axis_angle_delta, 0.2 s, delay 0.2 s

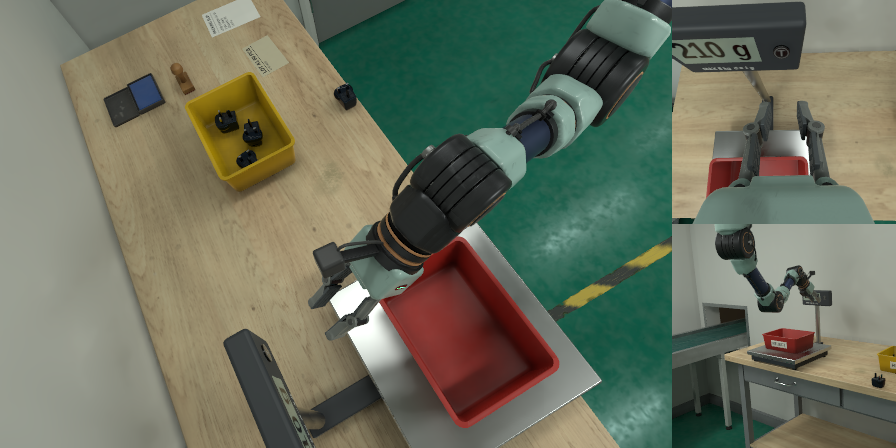R 683 157 1163, 73 2 -69, 2 -100 0, 34. Base. Camera 677 310 1707, -10 -43 -90, -87 47 -13

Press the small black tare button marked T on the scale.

position: -5.6 -0.2 0.1; rotation: -0.07 0.99 -0.10 4.3; gripper: 9.6
base: 0.0 0.0 0.0
